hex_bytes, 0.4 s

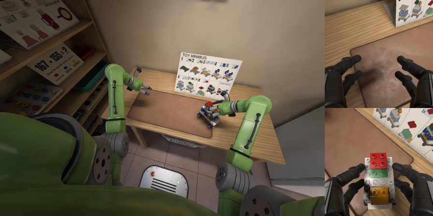R 307 564 382, -31 82 49, 84 0 54, 54, tips 19 -35 147, 18 35 147, -18 37 147, -18 -37 147. L -122 524 517, 35 82 45, 79 0 -62, 72, tips 18 44 147, 18 -44 147, -18 -44 146, -18 44 147. Base. Head 15 56. Camera 697, 0 83 56, 100 0 0

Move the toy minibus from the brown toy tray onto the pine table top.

5CCAB867064A804A6F9288008008008008008008007F27FD80081E7FE8028048008008008006D3800800800800800800800800800800800800800800800800800
